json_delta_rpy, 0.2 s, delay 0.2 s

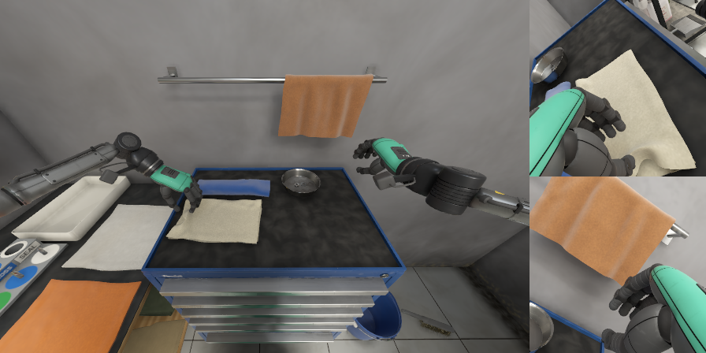R 519 -269 307, 64 13 -76, 76 1 65, 24, tips 15 28 124, 21 66 126, 4 67 125, -12 66 121, -28 68 110. L 468 244 176, -8 0 -100, 1 100 0, 30, tips 15 -24 124, 21 -69 125, 4 -69 125, -13 -70 122, -27 -72 109. Base. Head 0 36. Camera 100 0 581, 79 0 -61, 0 -100 0

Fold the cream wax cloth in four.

{"right": {"position": {"x": -10.9, "y": 22.8, "z": -7.0}, "rotation": {"roll": -1.3, "pitch": 3.6, "yaw": 6.0}, "grip": 0.43, "thumb": {"thumb_x": 0.2, "thumb_y": -11.0, "thumb_z": 0.0}, "index": {"index_x": 0.0, "index_y": 10.2, "index_z": -0.2}, "middle": {"middle_x": 0.0, "middle_y": 10.0, "middle_z": 0.0}, "ring": {"ring_x": 0.0, "ring_y": 11.0, "ring_z": 0.2}, "little": {"little_x": -0.1, "little_y": 11.3, "little_z": 0.0}}, "left": {"position": {"x": 5.1, "y": -5.9, "z": 0.8}, "grip": 0.50, "thumb": {"thumb_x": 0.1, "thumb_y": 11.4, "thumb_z": -0.1}, "index": {"index_x": -0.4, "index_y": -10.5, "index_z": -0.6}, "middle": {"middle_x": 0.0, "middle_y": -10.9, "middle_z": 0.0}, "ring": {"ring_x": 0.0, "ring_y": -10.8, "ring_z": 0.0}, "little": {"little_x": -0.4, "little_y": -10.5, "little_z": -0.1}}}
